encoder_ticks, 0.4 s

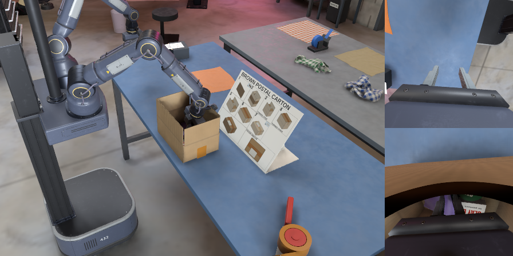R joints 20 51 -20 80 13 54 -41, 466 -390 60, -9 30 -95, 1 -95 -30, 20. L joints -19 35 -33 100 -2 46 -96, 474 262 183, 0 0 -100, -100 -1 0, 51. Torso joints 589. Base. Camera -181 -1525 1083, 40 68 -61, 87 -50 1
2270,2625,1821,2958,2193,2667,1581,20,1831,2450,1675,3181,2022,2576,959,51,589,0,0,2048

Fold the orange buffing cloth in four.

2249,2589,1802,2964,2174,2686,1599,27,1831,2450,1675,3181,2022,2576,959,51,589,0,0,2048
